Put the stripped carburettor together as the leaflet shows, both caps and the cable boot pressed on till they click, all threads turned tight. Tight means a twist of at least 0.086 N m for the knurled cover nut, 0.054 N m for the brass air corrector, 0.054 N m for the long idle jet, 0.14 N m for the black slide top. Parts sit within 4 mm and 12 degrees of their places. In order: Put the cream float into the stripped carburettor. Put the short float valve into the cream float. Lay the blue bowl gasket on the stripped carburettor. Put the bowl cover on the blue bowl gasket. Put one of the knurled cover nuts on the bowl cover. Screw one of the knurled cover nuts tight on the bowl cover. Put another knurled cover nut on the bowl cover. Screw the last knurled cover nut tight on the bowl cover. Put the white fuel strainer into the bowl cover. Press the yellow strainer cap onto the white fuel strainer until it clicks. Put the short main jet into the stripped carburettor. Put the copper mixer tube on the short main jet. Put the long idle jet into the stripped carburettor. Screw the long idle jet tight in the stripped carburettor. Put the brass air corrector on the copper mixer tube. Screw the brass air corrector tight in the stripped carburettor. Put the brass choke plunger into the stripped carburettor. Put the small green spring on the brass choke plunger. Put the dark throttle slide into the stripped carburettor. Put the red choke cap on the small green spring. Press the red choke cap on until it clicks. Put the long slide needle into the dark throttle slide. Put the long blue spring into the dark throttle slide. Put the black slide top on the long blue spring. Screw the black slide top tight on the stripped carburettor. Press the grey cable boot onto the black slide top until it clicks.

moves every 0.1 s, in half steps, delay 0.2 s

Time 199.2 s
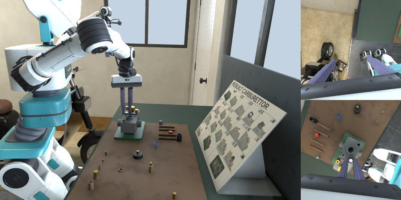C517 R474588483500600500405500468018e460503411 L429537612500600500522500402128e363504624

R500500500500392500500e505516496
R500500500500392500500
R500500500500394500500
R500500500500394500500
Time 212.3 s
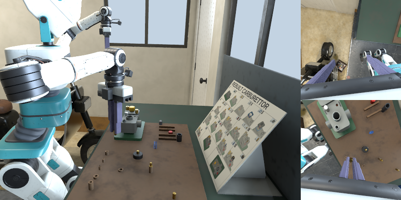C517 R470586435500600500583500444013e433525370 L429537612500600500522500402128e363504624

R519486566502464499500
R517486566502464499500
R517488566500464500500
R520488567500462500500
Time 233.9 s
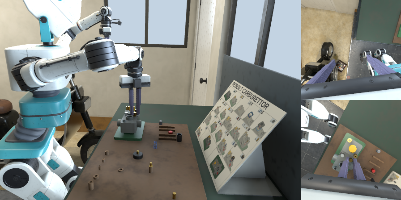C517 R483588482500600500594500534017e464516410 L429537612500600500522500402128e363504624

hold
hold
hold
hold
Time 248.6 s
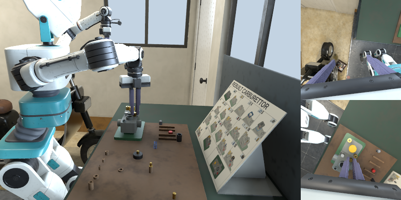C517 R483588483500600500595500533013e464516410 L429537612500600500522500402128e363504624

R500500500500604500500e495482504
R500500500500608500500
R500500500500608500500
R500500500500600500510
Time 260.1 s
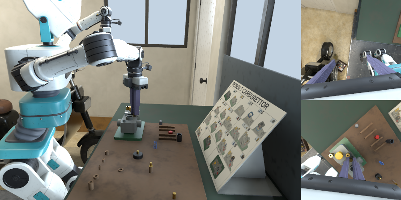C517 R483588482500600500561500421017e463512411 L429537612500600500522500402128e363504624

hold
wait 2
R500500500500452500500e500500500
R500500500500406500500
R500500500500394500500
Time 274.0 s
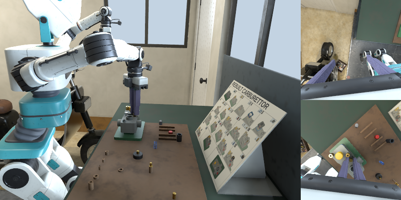C517 R483588482500600500561500421017e463512411 L429537612500600500522500402128e363504624

R500482500
R502468495500498500503
R511468468500494500500
R520478436500492500500
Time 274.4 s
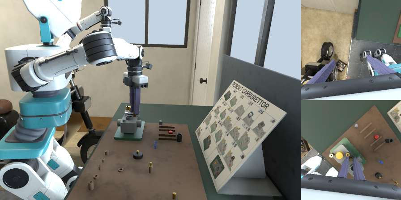C517 R483585482500600500561500421017e462510410 L429537612500600500522500402128e363504624

R527492416500490500500e473510436
R531504409500488500500e468512433
R532512406500486500500
R531516404498488501500
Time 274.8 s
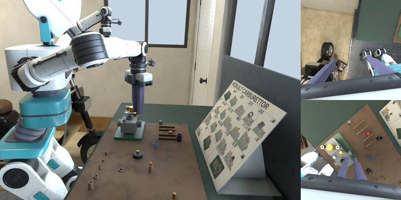C517 R489582465500600501567501426020e456512397 L429537612500600500522500402128e363504624

R531518404498488501500
R532518406499488498500
R532520406499488498500
R532520406498488501500
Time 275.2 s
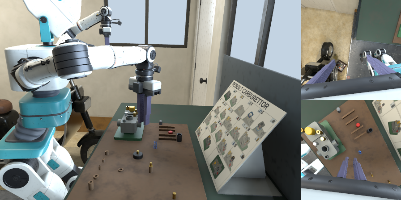C517 R496586444500600501574501433020e449519384 L429537612500600500522500402128e363504624

R532522406498488501500
R531522409497488499500e475514475
R531522409499488498500e477510479
R533520408499488498500
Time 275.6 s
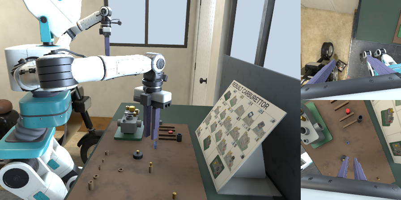C517 R503591423500600500580501440020e443524377 L429537612500600500522500402128e363504624

R532522406497488499500
R532524406498488501500
R533524408500488500500
R531524409499488498500
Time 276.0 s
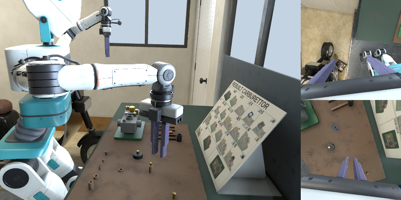C517 R510596402499600500585501448020e440527375 L429537612500600500522500402128e363504624

R529524409499488498500
R529522416497488499500
R524518435497490499500
R517512457499494498500
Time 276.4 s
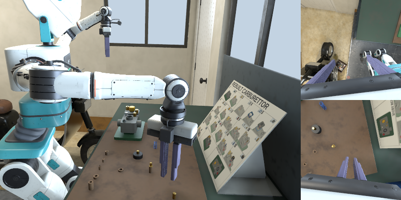C517 R516601381499600501590501456020e442530376 L429537612500600500522500402128e363504624

R509506479
hold
hold
hold
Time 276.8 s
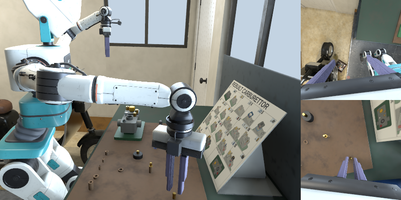C517 R519603376500600501591500459020e444531377 L429537612500600500522500402128e363504624

hold
R500510500
R500518500e505498502
R500520500
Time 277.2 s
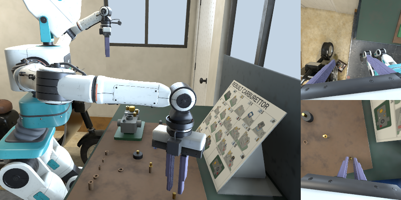C517 R519604376500600500591500459020e444531377 L429537612500600500522500402128e363504624

R501514502500498500500
R500510500
hold
hold
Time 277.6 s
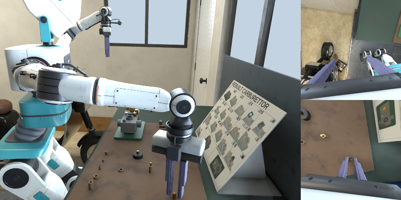C517 R519607376500600500591500459020e444531377 L429537612500600500522500402128e363504624

R498498501500500500495
hold
R499500498
hold
hold
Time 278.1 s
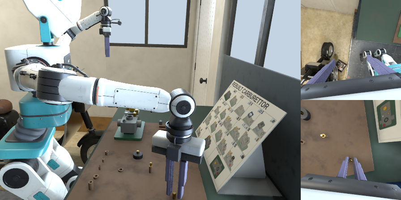C517 R518607376500600500591500459020e444531377 L429537612500600500522500402128e363504624

R501500502500500500495
hold
R500500500500500500497
hold
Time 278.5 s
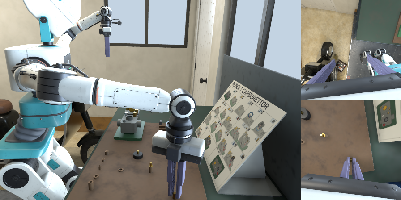C517 R519607376500600500591500459010e444531377 L429537612500600500522500402128e363504624

hold
hold
hold
R492480514
R485460532500498500500
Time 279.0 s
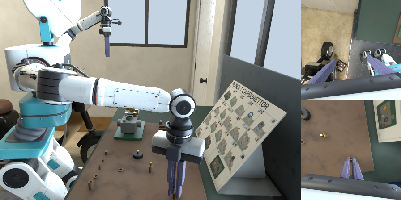C517 R519607376500600500591500459009e444531377 L429537612500600500522500402128e363504624

R473454558
R460458578500496500500
R455462588
R454468591501496502500
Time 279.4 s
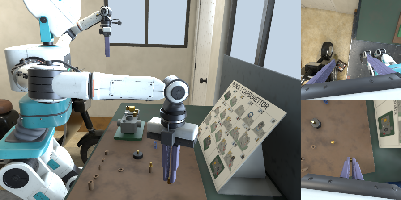C517 R513598388501600500592499461009e438529373 L429537612500600500522500402128e363504624

R452472592501494502500
R453474594e498488501
R453476594501496502500e504484505
R451478594501494502500e510484509
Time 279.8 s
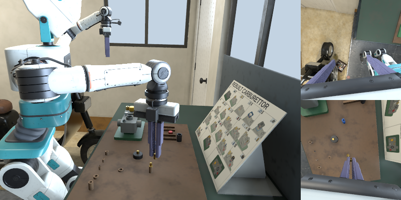C517 R502591408501600499593499464009e436527372 L429537612500600500522500402128e363504624

R451480594e517482515
R453482594503496503500
R454482595503494503500
R452484596
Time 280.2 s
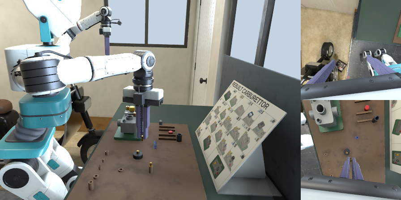C517 R492587429501600499595499468009e439523375 L429537612500600500522500402128e363504624

R452486596501496502500
R452488596500494500500e536468544
R453494594e536466548
R457498588503496501500e535470551
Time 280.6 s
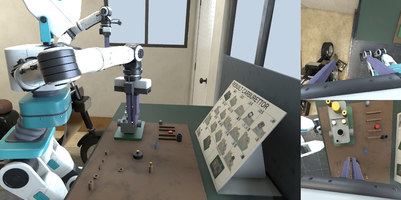C517 R481584450500600499596499471009e447517383 L429537612500600500522500402128e363504624

R466504567e529484540
R476510544503498501500
R489510521
hold
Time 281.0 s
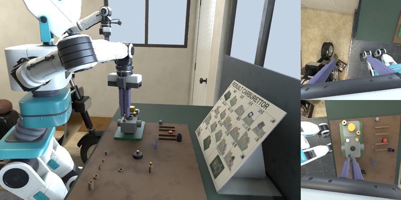C517 R473584465500600499596500473009e454513393 L429537612500600500522500402128e363504624

R500500500
hold
hold
R501506502
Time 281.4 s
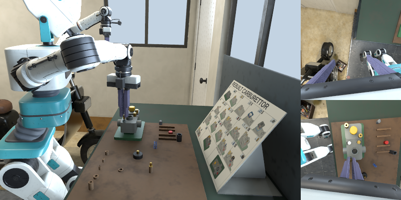C517 R473585466500600500596500473009e454513393 L429537612500600500522500402128e363504624

R501514502
R500516500
R500514500
R500510500
R500504500
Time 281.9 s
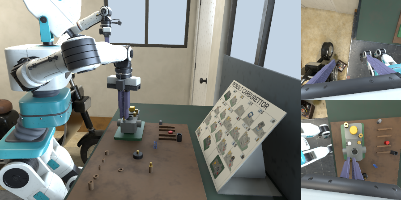C517 R473587466500600500596500473009e455515393 L429537612500600500522500402128e363504624

hold
hold
R500500500500500500506
hold
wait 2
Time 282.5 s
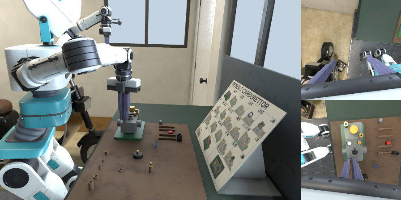C517 R473588466500600500596500473009e455515393 L429537612500600500522500402128e363504624

hold
hold
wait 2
R500482483
R498468462500500500504
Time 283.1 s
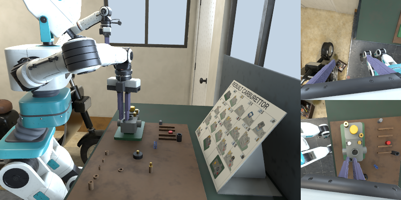C517 R473588466500600500596500473015e455515393 L429537612500600500522500402128e363504624

R495480433
R495498405
R495510393
R495514393
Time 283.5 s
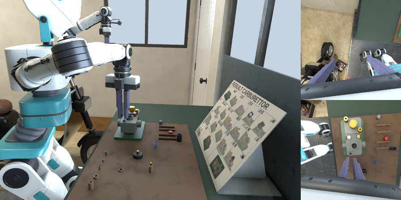C517 R472584455500600500596500473017e445518381 L429537612500600500522500402128e363504624

R495518394498498501500
R495520394
R495522394
R495522394
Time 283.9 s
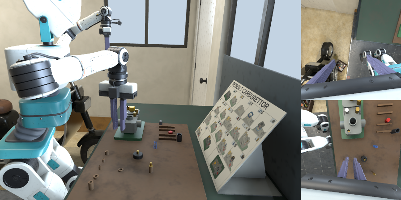C517 R471587431500600501597500474019e427530367 L429537612500600500522500402128e363504624

R495524394
R495524394e430546485
R495524394e435544489
R496524396e444538494
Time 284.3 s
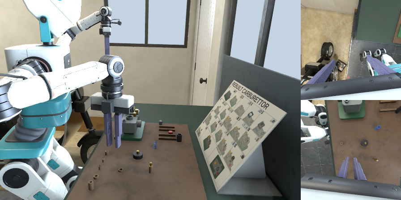C517 R470593408500600501597500474019e410541361 L429537612500600500522500402128e363504624

R496526396
R495528394
R496526396
R496524403e473518502
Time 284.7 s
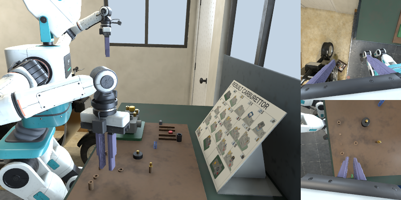C517 R469598385500600501597500474019e398548360 L429537612500600500522500402128e363504624

R498520423
R499514447
R500506472
hold
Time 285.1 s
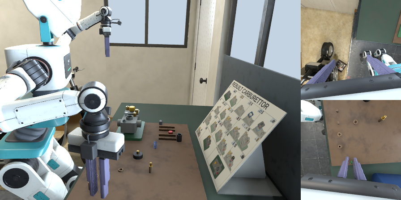C517 R467603366500600501597501474019e394550360 L429537612500600500522500402128e363504624

R502500499
hold
hold
hold
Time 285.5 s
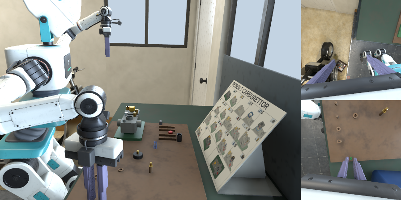C517 R468604364500600500597500474019e394550360 L429537612500600500522500402128e363504624

R501516502
R501528502
R501520502
hold
R500500500
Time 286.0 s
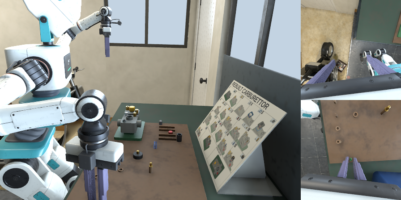C517 R468607364500600500597500474019e393550360 L429537612500600500522500402128e363504624

R500500500500498500496
hold
hold
hold
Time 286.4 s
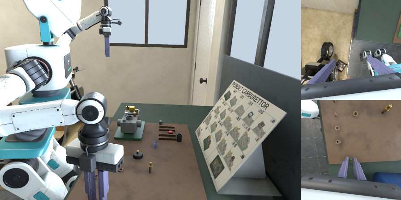C517 R468608364500600500597500475019e393550360 L429537612500600500522500402128e363504624

R500500500500500500496
hold
R500500500500500500497
hold
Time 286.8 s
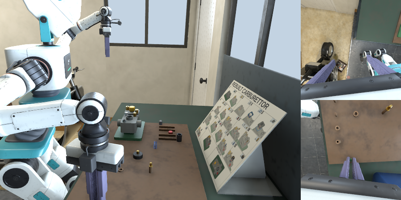C517 R468608364500600500597500475011e393550360 L429537612500600500522500402128e363504624

R500500500500500500497
hold
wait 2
R500480515
R501458536
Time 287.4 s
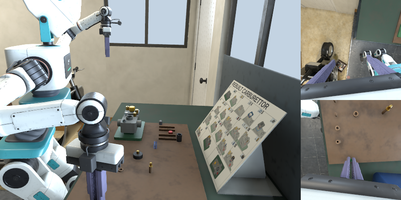C517 R468608364500600500597500475008e393550360 L429537612500600500522500402128e363504624

R504454565500498500500
R504458588e530490499
R504464599500498500500e534488500
R506468603e543480500
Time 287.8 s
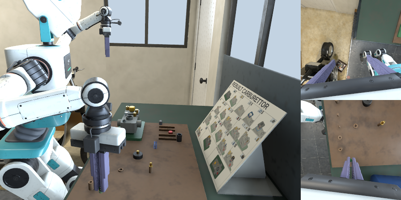C517 R468598378500600500597500476008e397548360 L429537612500600500522500402128e363504624

R504472604503496501500
R504474604
R507476605
R507478607502498499500
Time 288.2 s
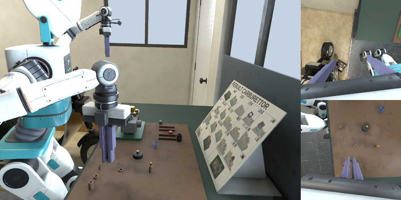C517 R469592400500600500598500478008e408542361 L429537612500600500522500402128e363504624

R505480606500496500500
R505482606
R505482607503498501500e578442540
R507484607
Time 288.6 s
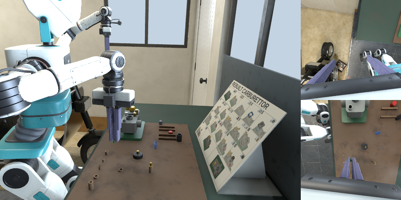C517 R471587424500600499598500480008e425531366 L429537612500600500522500402128e363504624

R507484607502498499500
R506488609502496499500
R507492607e570456574
R507498600504498500500e558462572
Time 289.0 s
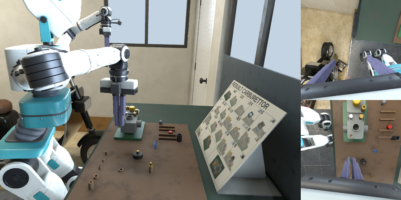C517 R472584448500600498598500482008e443519379 L429537612500600500522500402128e363504624

R506504577
R505510552502498499500
R504508526
hold
